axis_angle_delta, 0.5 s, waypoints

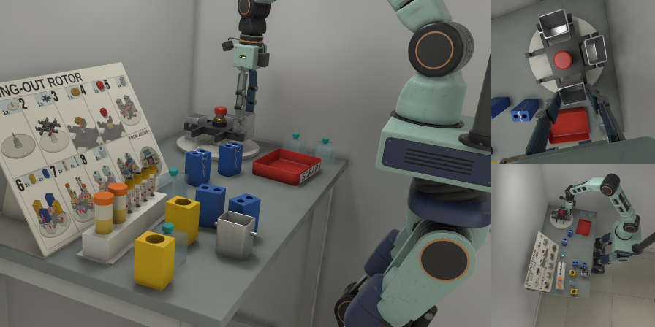R 512 -182 127, 0 0 -100, -2 -100 0, 57. Base. Camera -4 1139 468, 33 -88 -33, -92 -38 9

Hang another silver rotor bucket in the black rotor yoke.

position: 0.0 0.0 -3.2; rotation: -0.06 -0.86 -0.50 0.1; gripper: 4.7
